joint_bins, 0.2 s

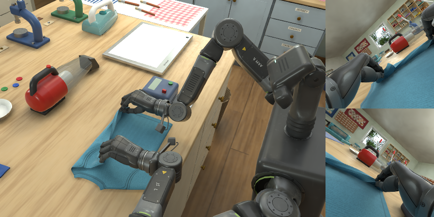R joints 133 9 -142 113 -164 74 -40, 621 -43 912, 71 4 -70, 70 4 71, 0, tips 14 42 124, 22 52 126, 3 50 125, -13 47 122, -28 49 109. L joints 102 50 -104 133 -2 -86 99, 554 167 922, 71 4 -70, -70 -3 -72, 0, tips 14 -41 126, 21 -52 126, 4 -51 126, -12 -47 122, -28 -49 109. Torso joints 170. Camera 185 659 1649, 28 -70 -66, -90 -43 7

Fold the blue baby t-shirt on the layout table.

133 118 117 129 128 130 142 0 128 128 128 128 128 128 128 128 128 128 128 128 128 128 128 125 128 126 129 121 126 131 0 128 128 128 128 128 128 128 128 128 128 128 128 128 128 128 128
